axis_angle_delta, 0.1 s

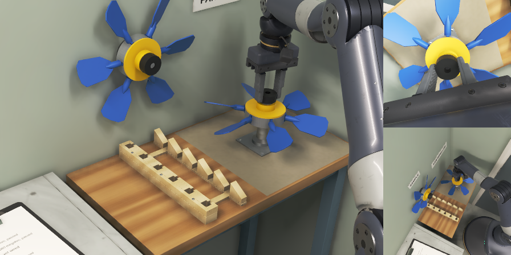R 525 -332 136, 0 1 -100, 38 93 1, 40. Base. Camera -160 814 831, 53 -67 -52, -76 -64 5

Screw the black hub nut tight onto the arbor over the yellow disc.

position: 0.0 0.0 -0.1; rotation: 0.09 0.18 -0.98 0.3; gripper: 3.5
base: 0.0 0.0 0.0
